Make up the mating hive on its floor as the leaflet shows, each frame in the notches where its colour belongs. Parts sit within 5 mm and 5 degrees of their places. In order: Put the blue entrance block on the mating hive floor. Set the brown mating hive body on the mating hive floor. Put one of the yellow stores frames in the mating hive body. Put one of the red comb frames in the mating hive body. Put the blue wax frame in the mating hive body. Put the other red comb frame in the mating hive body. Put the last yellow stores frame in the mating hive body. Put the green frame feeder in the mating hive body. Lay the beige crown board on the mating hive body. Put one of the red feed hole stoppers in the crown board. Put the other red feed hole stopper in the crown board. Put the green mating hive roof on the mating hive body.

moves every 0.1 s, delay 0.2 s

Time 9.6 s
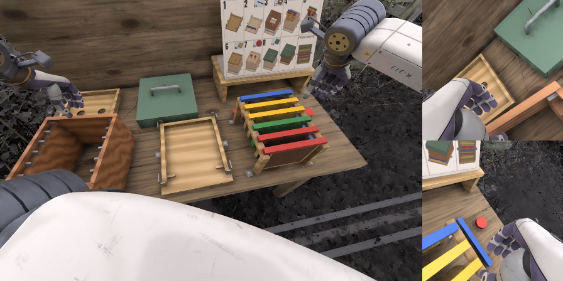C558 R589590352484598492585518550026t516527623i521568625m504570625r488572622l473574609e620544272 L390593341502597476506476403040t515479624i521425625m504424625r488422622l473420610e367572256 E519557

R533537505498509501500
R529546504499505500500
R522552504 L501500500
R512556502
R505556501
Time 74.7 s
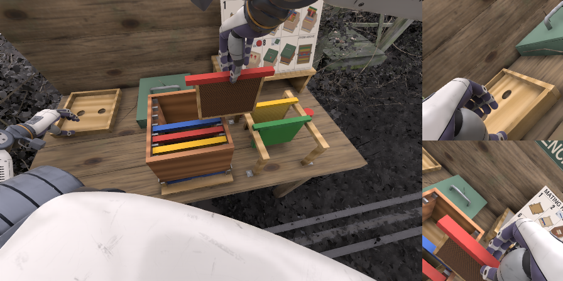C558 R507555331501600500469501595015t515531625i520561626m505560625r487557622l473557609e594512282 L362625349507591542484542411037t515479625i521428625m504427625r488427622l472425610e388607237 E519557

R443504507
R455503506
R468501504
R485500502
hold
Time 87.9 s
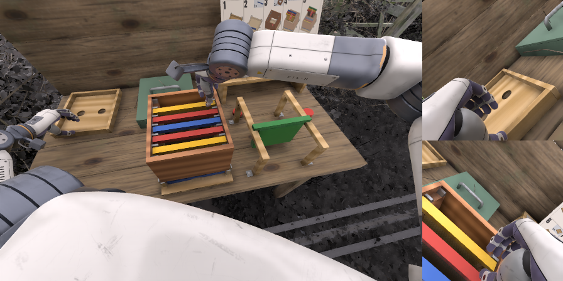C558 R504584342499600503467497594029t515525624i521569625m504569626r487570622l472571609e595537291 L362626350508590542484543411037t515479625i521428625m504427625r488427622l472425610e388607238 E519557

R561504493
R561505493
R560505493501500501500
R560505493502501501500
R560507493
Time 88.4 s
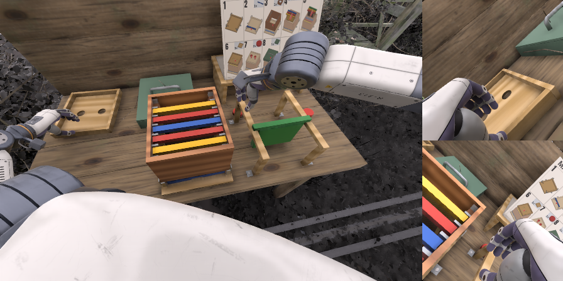C558 R534587338499600505467495594029t515525624i521569625m504569626r487570622l472572609e619541272 L362626349508590542484543411037t515479625i521428625m504427625r488427622l472425610e389607238 E519557

R558511493
R548515494
R531517497
R516515499
R506509500
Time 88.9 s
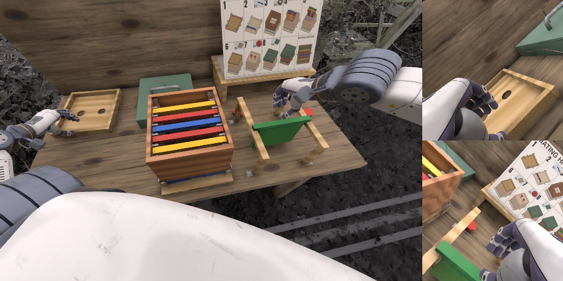C558 R560592335498600507468493595029t515525624i521569625m504569626r487570622l472572609e632546253 L362625350508590542484543411037t515479625i521428625m504427625r488427622l472425610e388607238 E519557

hold
hold
hold
R499510500
R499519500
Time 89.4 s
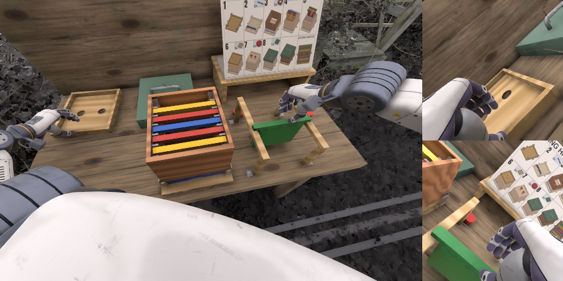C558 R563595334498600507468493595029t515525624i521569625m504569626r487570622l472572609e633547251 L362626350507591542484543411037t515479625i521428625m504427625r488427622l472425610e389607238 E519557

R500524500
R500520500
R500512500
hold
hold
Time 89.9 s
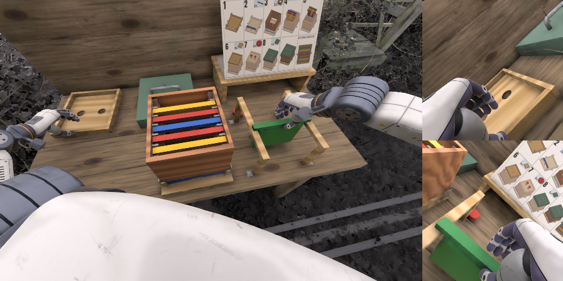C558 R563604334498600506468493595029t515525624i521569625m504569626r487570622l472572609e633551252 L362626349507591542484542411037t515479625i521428625m504427625r488427622l472425610e388607238 E519557

R500500500t500504501i500495500m500494500r500495500l500495500
hold
Rt500505500i500495500m500494500r500495500l501495500
Rt500506500i500495500m500494500r500495500l501495500
Rt500506500i500495500m500494500r500495500l500495500
Rt500501499i500499499m500499499r500494500l500495500
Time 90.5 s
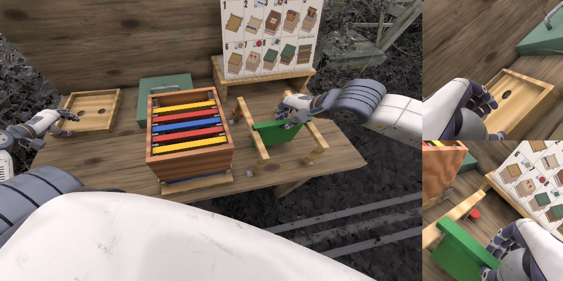C558 R563604334498600507468493595019t515529625i521564626m504562626r487564622l472566609e633551252 L362626350507591542484543411037t515479625i521428625m504427625r488427622l472425610e389607238 E519557

Rt500508497i500496498m500498498r500494500l500494500
Rt501516495i500493498m500496498l500496500
Rt502520493i500490497m500495498r500497499
Rr501496498
Rt501519494i499490497m500494498l500499500
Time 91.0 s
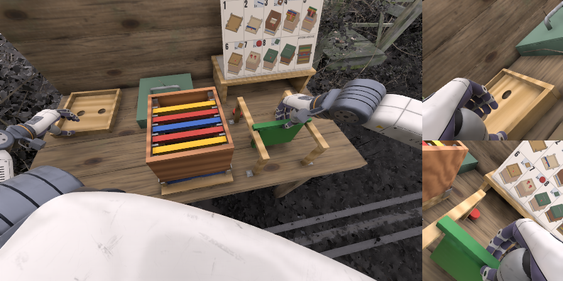C558 R563604334498600506468493595015t516531624i521562625m504560625r487558622l472558609e633551252 L362626349507591542484542411037t515479625i521428625m504427625r488427622l472425610e389607237 E519557

Ri499489497
Rr500498499
Rt500519494m500495498
R500494500
R500483500
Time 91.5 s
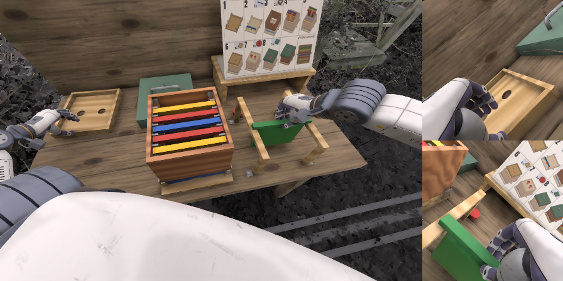C558 R563604334498600506468493595015t516531624i521562626m504560626r487557622l472557609e633551252 L362626350507591542484542411037t515479625i521428625m504427625r488427622l472425610e389607238 E519557

R500467500
R500452500
R500442500e499470499
R500438500
R499438500
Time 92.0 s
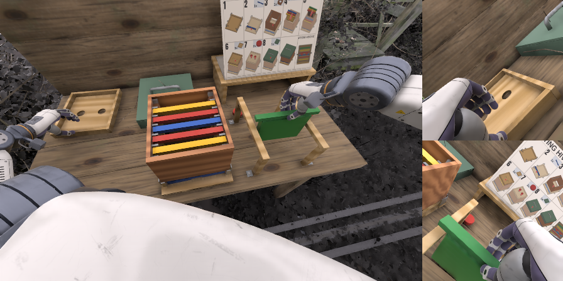C558 R563586334498600507468493595015t516531624i521562626m504560626r487557622l472557609e633543251 L362625350507591542484543411037t515479625i521428625m504427625r488427622l472425610e388607238 E519557

R497438501
R487443503t499519494
R472450506
R457464509
R447479512e469475536
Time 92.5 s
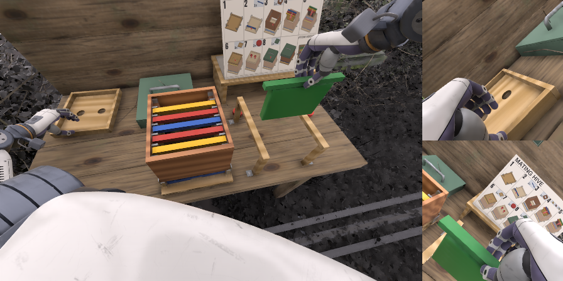C558 R558558335498600507468493595015t516531624i521562626m504560626r487557622l472557609e628530256 L362625350507591542484543411037t515479625i521428625m504427625r488427622l472425610e388607238 E519557

R442492513500501500500
R441499513
R440503512
R439504512
R439504513
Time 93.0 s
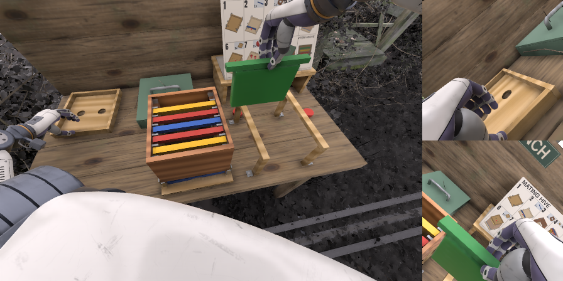C558 R531553342498600506469494595015t516531624i521562626m504560626r487557622l472557609e611521274 L362626350507591542484542411037t515479625i521428625m504427625r488427622l472425610e388607238 E519557

R439503513
R440503513
R440503512
R440503512
R440503512
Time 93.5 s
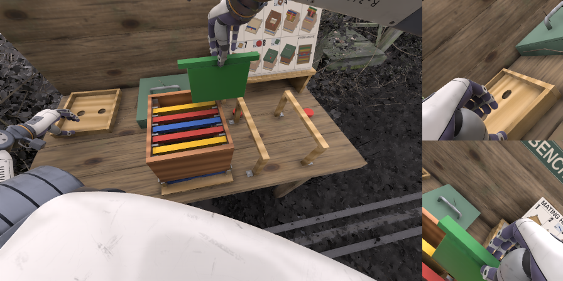C558 R501555348498600506469494595015t516531624i521562626m504560626r487557622l472557609e586518289 L362626349507591542484542411037t515479625i521428625m504427625r488427622l472425610e389607237 E519557

R448503511
R460502508
R477501505
R491500502
Rt498519494
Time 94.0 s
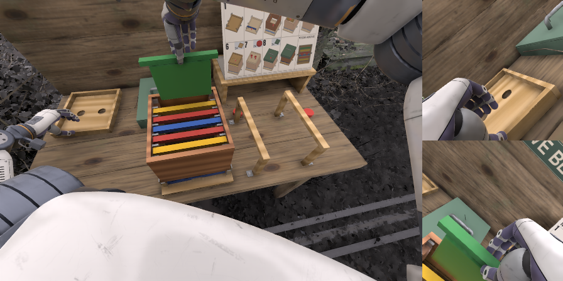C558 R478557353498600506469494595015t516531624i521562626m504560626r487557622l472557609e564518295 L362626349508591542484542411037t515479625i521428625m504427625r488427622l472425610e389607237 E519557

hold
hold
R500508499500499501500
R500519499500498502500
R501536499501498502500
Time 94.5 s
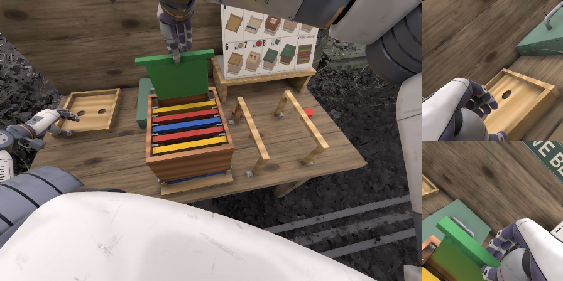C558 R478557353498600507469493595015t515531625i521562626m504560626r487558622l472557609e564518295 L362626350508591542484543411037t515479625i521428625m504427625r488427622l472425610e389607238 E519557

R501548499502499502500
R501556499503500501500
R500555499503500501500e507537508
R500546499503500500500e505543508
R500535498502500500500e504541506
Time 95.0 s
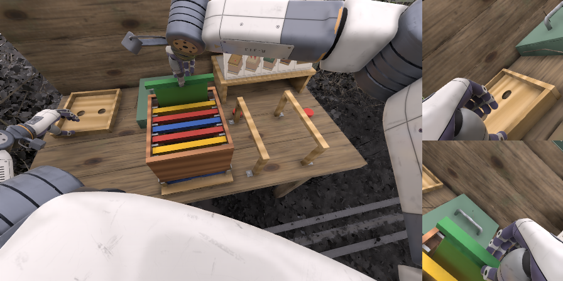C558 R478580353495599510467489594015t515531625i521562626m504560626r487558622l472557609e568530298 L362626350508591542484543411037t515479625i521428625m504427625r488427622l472425610e389607238 E519557

R500524499e502526503
R500517499501500500500t500514495i500492497m501496498r500498499
R500509500t500505499i500497500m500499500r500499500
Rt500499500i500501500m500501500r500501500l500501500
Rt500497500i500503500m500503500r500503500l500504500
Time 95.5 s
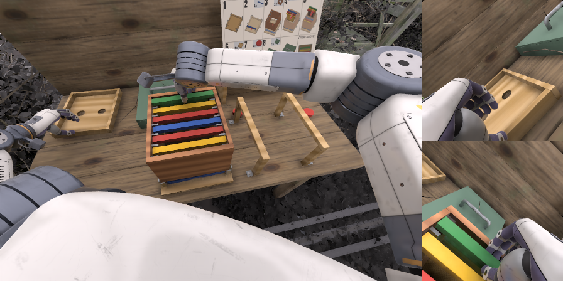C558 R478592353495599512467487594016t515530625i521562626m504560626r487558622l472557609e569542300 L362625349507591542484542411037t515479625i521428625m504427625r488427622l472425610e388607238 E519557

Rt500496500i500505500m500505500r500505500l500505500
Ri500504500l500504500
Rt500496500i500501500
Rm499504501
Rt499495500i500501500m499505501
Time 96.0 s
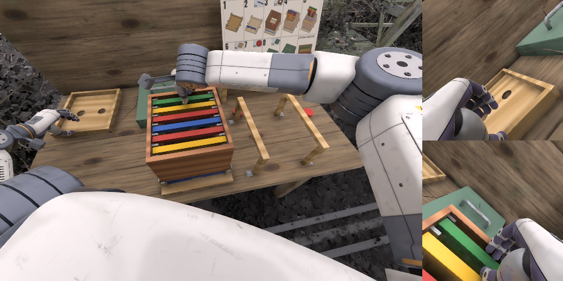C558 R478592353495599512467487594021t515529624i521566626m504562625r487563622l472562609e569542300 L362625350508591542484543411037t515479625i521428625m504427625r488427622l472425610e388607238 E519557

hold
Rt500494501m500506502
Rt500494501
hold
Rt500493501m500506502
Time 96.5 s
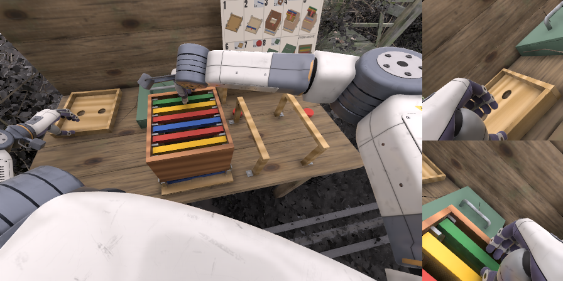C558 R478592353495599513467487594022t515528624i521567626m504564625r487563622l472562609e569542300 L362625350508591542484543411037t515479625i521428625m504427625r488427622l472425610e388607238 E519557

hold
R500497500t499492501m500507502 L500503500
R500487500 L500509500
R508478500t499492501 L500516500
R525474498t500498501m500502500r500502500l500503500 L500521500
R542478495499501500500t501493500i500511500m500509499r501511500l499513501 L500521500
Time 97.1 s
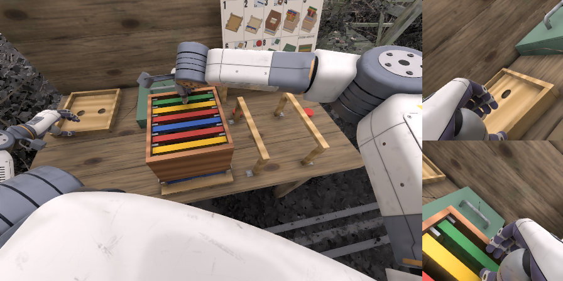C558 R478589353495599512467487594031t514522625i521567626m504569627r487563622l472562609e570540300 L362628349507591542484542411037t515479625i521428625m504427625r488427622l472425610e390608238 E519557

R552485494498502500500i500513500m500510499r501511500l500513501 L500517500
R557492494497503499500i500510500m500507499r500512500l500514500 L500511500t500494500i500505500m500505500r500505500l500504500
R557496494497503499500r500508500l501508499
R557497493498502499500l501505499 L500502499t500494500i500505500m500505500r500505500l500504500
R556498493498502499500 Lt500495500i500505500m500505500r500505500l500505500
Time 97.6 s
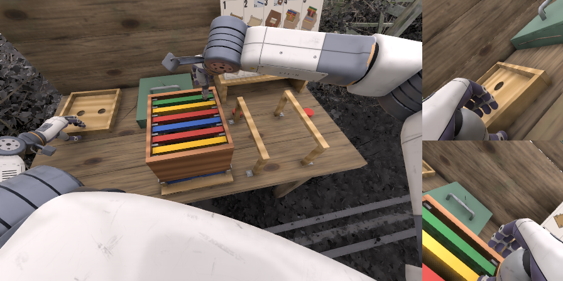C558 R500581350496599510470489595050t515514625i521579626m504579626r488577622l472579610e591536292 L362636350508590542484543411031t515476625i521430625m504430625r488430622l472427610e392610238 E519557

R557498494498502499500 Lt500495500i500505500m500505500r500505500l500505500
R557498494498502499500 Lt500495500i500505500m500505500r500505500l500506500
R557498494498502499500 Lt500496500i500501500m500505500r500505500l500506500
R557498494498502499500 Lt499495500m500505500r500505500l500506500
R556498493498502499500 Lt499495500m500505500r500505500l500506500
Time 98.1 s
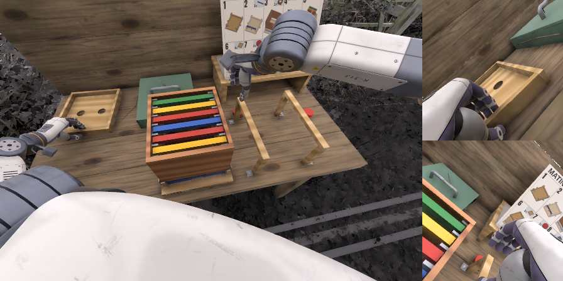C558 R528580346497600507473492596050t515514625i521579626m504579625r488580622l473582609e612536278 L362636349508590542484543411016t516468625i521436626m504438625r488438622l472435610e392610238 E519557

R556498494498502499500 Lt500499500m500505500r500505500l500506500
R557498494498502499500 Lt500493498i500505499m500502499l500503500
R557498494497502500500 Lt503475489i499514495m500506496
R557498493498502500500 Lt505460478i499522491m501511494
R557498493498503499500 Lt506456473i499525489m501513493
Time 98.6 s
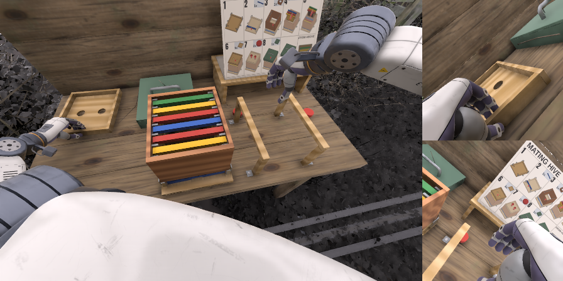C558 R557579343499600504477495597050t515514625i521579626m504579625r488580622l473582609e627538261 L362636349508591542484543411011t515465625i521437626m504442626r488445622l472443610e392610238 E519557

R557498493498503499500 Lt505459475i499526489m501514493r501507497
R555498494498502499500 Li498527488
R549498495498502499500 Lt504461476m500515492
R537499496
R524499497
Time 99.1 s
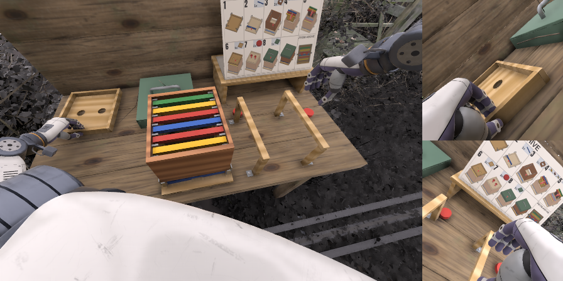C558 R584578339500600501480499598050t515514625i521579626m504579625r488580622l473582609e635541245 L362636349508591541484542411006t518460623i521437625m505442625r488446622l472443610e392610238 E519557

R511500499
R503500500 L500499500500500501500t499461476m502513493r500504498
hold
hold
Lt498461477
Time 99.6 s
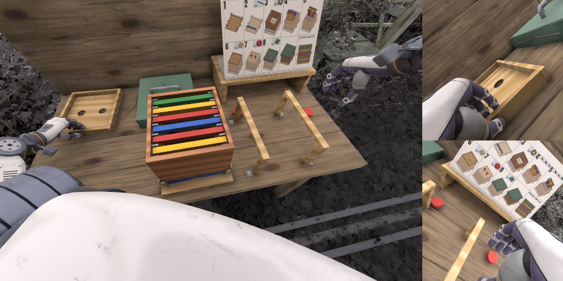C558 R593578338500600500481500598050t515514625i521579626m504579625r488580622l473582609e636542242 L362636349507591541484542410005t520460623i524437626m503443625r488446621l472443610e392610238 E519557

hold
hold
L501498500t497462477
hold
hold
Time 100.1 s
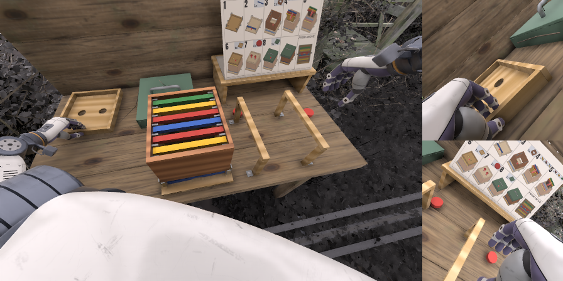C558 R593578338500600500481500598050t515514625i521579626m504579625r488580622l473582609e636542242 L362636349507591541484541410005t520460623i524437626m503443625r487446621l472443610e392610238 E519557

Lt496462477r501505498
hold
hold
Lt495462477i495527487m502514492e504504503
L500499500e511512509
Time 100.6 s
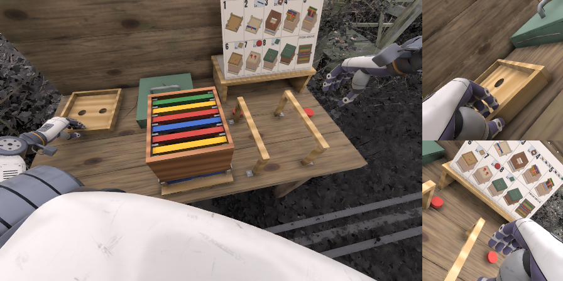C558 R593578338500600500481500598050t515514625i521579626m504579625r488580622l473582609e636542242 L362636349507591541484541410005t520461623i524437626m503443625r488446622l472443610e392610238 E519557

Le518519514
Le520520518
L500497500t494462477m499514493r501506497e519517517
L500488500e510509512
L500476500
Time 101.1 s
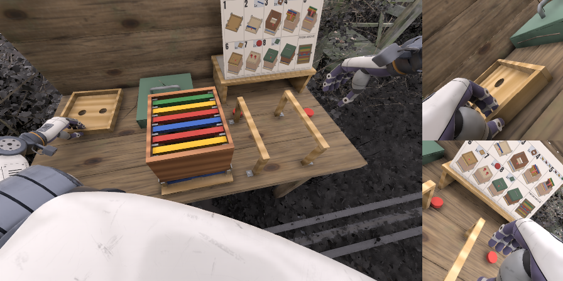C558 R593578338500600500481500598050t515514625i521579626m504579625r488580622l473582609e636542242 L362636349507591541484541410006t520461623i523437625m506442625r488446622l472443610e399617244 E519557

L500458500501500500500
L501445499t494463478m499515492r501508496
L501437499
L502436500t494463478m501516491r502510495
L508438501
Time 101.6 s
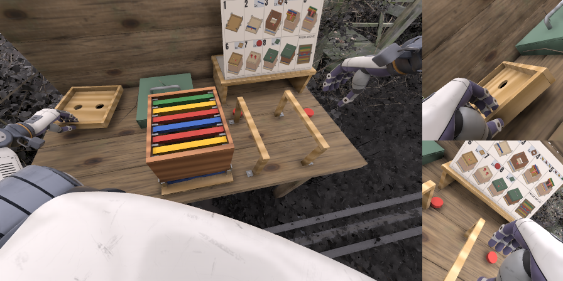C558 R593578338500600500481500598050t515514625i521579626m504579625r488580622l473582609e636542242 L362619349507591541484541410006t518460623i523437626m503442626r487444622l472443610e393613246 E519557

L517442503
L531451505
L544460506502500500500
L554472507
L558480508
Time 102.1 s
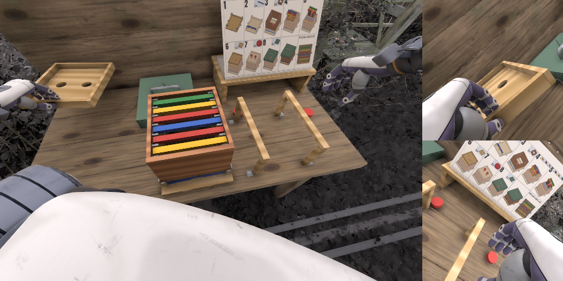C558 R593578338500600500481500598050t515514625i521579626m504579625r488580622l473582609e636542242 L370591351507591540484541410006t518461623i523437626m507442626r489444622l472443610e386606250 E519557

L560486509502500500500e506507512
L560488509e506507516
L560489509
L560488509502500500500
L560488508
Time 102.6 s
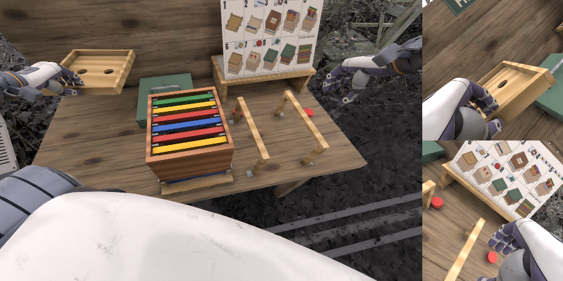C558 R593578338500600500481500598050t515514625i521579626m504579625r488580622l473582609e636542242 L399583354506591541485542410006t518461623i523437626m507441626r489444622l472443610e387607256 E519557

L561488508503499500500
L561489508
L561488509
L561488508
L560488507502500499500
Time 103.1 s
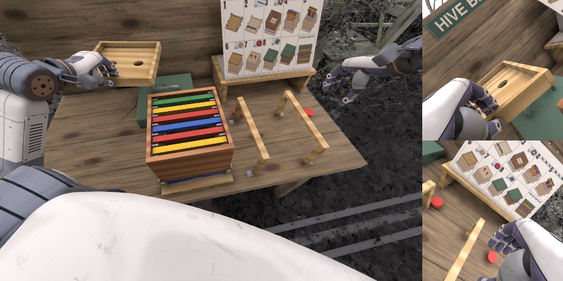C558 R593578338500600500481500598050t515514625i521579626m504579625r488580622l473582609e636542242 L429578359505590543485543411006t518461623i523437626m507441626r489444622l472443610e383599271 E519557

L555490506e500466549
L549490505
L546491503e519484548
L548490500502500500500e534498551
L552489496
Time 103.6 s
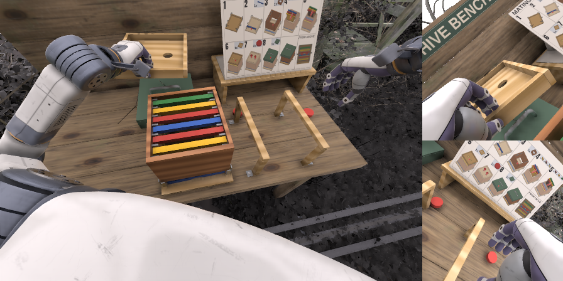C558 R593578338500600500481500598050t515514625i521579626m504579625r488580622l473582609e636542242 L456573362506590543486544411006t518461623i523437626m507441626r489444622l472443610e384584296 E519557

L557488491
L557487486502500500500t495464479
L550488482503500500500
L541490481
L535491480e529474527
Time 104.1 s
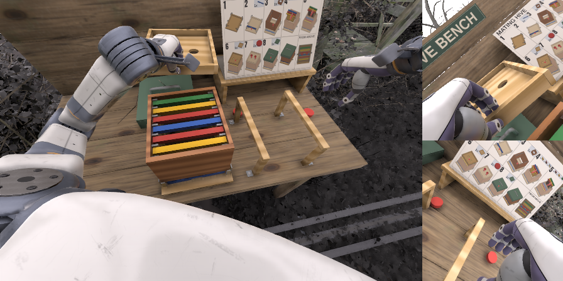C558 R593578338500600500481500598050t515514625i521579626m504579625r488580622l473582609e636542242 L482568358505590544486544411006t518461623i523437625m507441626r489444622l472443610e413587320 E519557

L532492480e506439529
L527492480e496417526
L524494479e501416519
L525493476t494463479i497528487m498515491r500506497e512420515
L529493473e525417510
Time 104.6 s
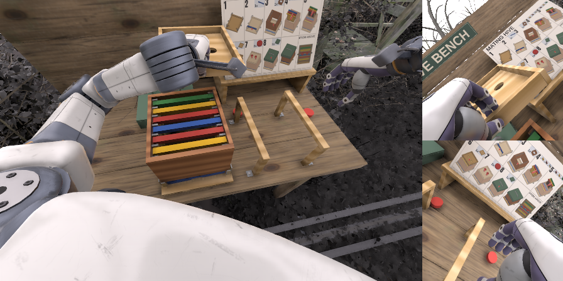C558 R593578338500600500481500598050t515514625i521579626m504579625r488580622l473582609e636542242 L498565348505589546487546412006t519461623i523437626m507443625r489447621l472443610e421561333 E519557

L533491469e540417505
L536490464502500500500m501517490r501509496e552418498
L539488459e564424489
L541489456502499500500e570433482
L543492455t495462478i499526487m496516491e572445476
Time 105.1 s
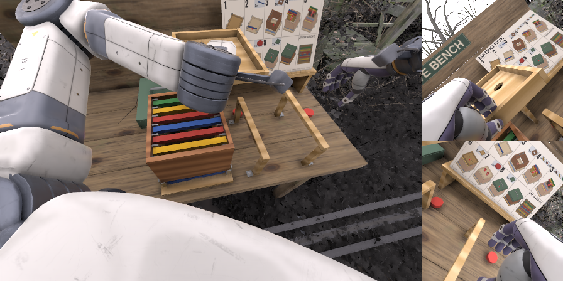C558 R593578338500600500481500598050t515514625i521579626m504579625r488580622l473582609e636542242 L514562333505589546486546412006t518461623i520438625m508442625r488446621l472443610e442522333 E519557

L542501456e571455469
L540513458e568463464
L530529467e561479468
L518544479e551515490
L508546491501500500500e536536507
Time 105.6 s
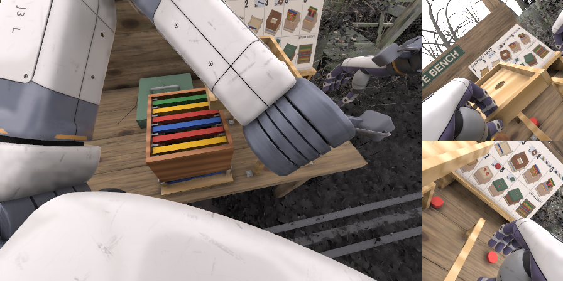C558 R593578338500600500481500598050t515514625i521579626m504579625r488580622l473582609e636542242 L533563312505588547487547413006t517461623i521438625m506442625r488446621l472443610e475501319 E519557

L502539498m499517490
L500522501
L500509499
L500501497
hold
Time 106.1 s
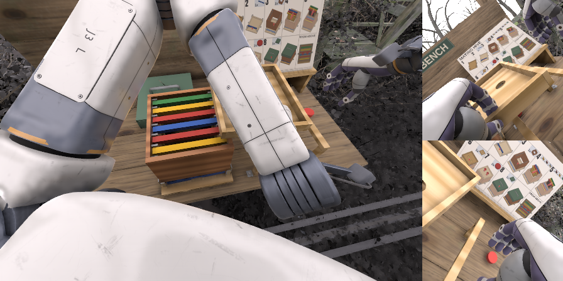C558 R593578338500600500481500598050t515514625i521579626m504579625r488580622l473582609e636542242 L537581308505588546487547412007t517462624i521439625m509442625r488445622l472443610e486513321 E519557

hold
hold
hold
B498504500
Lt497462478i498525488m496518489r501510495 B493513500
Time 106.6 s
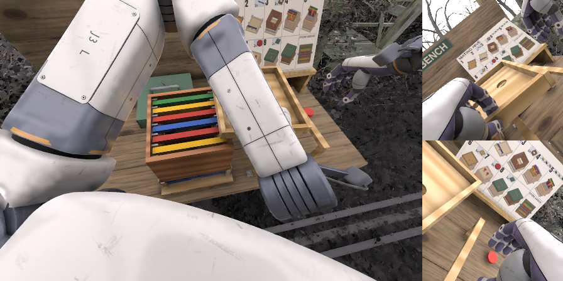C558 R593578338500600500481500598050t515514625i521579626m504579625r488580622l473582609e636542242 L537581308505588546487547412007t517462623i521439625m509442625r488445622l472443610e486513321 E519557

B485525500
L496498500502500500500 B478537500
L495497498m502516490 B473547500
B470553499
B469554499
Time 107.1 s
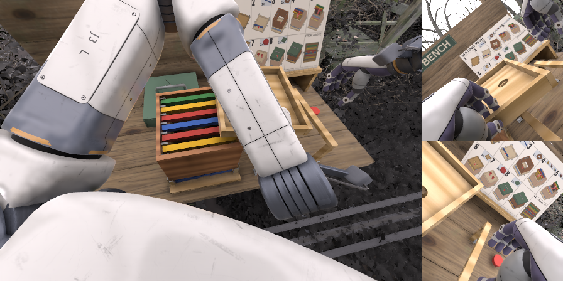C558 R592578338500600500481500598050t515514625i521579626m504579625r488580622l473582609e632542242 L536581308504588547487547413006t517462624i524439625m502443625r488444622l472443610e482513320 E519557

Lm498517490l501501499 B470551500
B474546500
B479537500
B485525499
Lm504515492r502511494l500501500 B493512500
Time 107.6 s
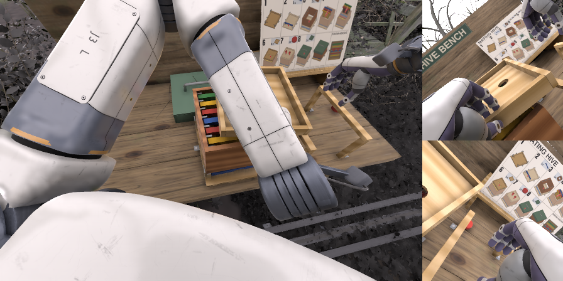C558 R593577338500600500481500598050t515514625i521579626m504579625r488580622l473582609e635542242 L537581308505588547487547413006t517462624i524439625m501443624r488445622l473444609e485513321 E519557

hold
hold
Lr501510495
hold
Lm504516491
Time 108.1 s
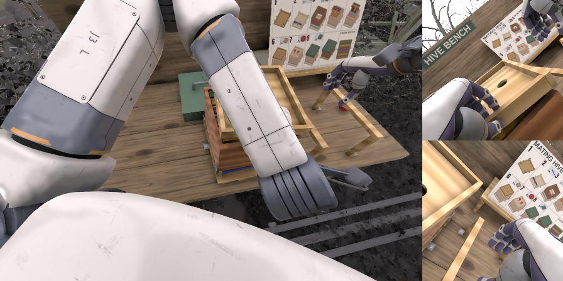C558 R592578338500600500481500598050t515514625i521579626m504579625r488580622l473582609e635542242 L536581308505588547487547413006t517462624i524439625m501443624r489445621l473444609e486513321 E519557

hold
hold
L501500500501499500500
L500500499i496526487
L499500499501499499500
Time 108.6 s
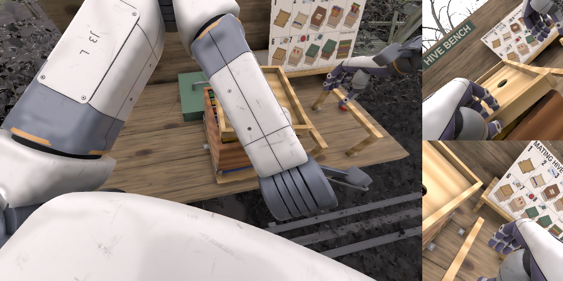C558 R593578338500600500481500598050t515514625i521579626m504579625r488580622l473582609e636542242 L537581308505588547487547413006t517462624i524439625m500443624r488445621l473444609e486513321 E519557

L499501499501498499500
Le503498498
L500501499501498500500r501506497
L500500499501499499500
L500501499500499499500
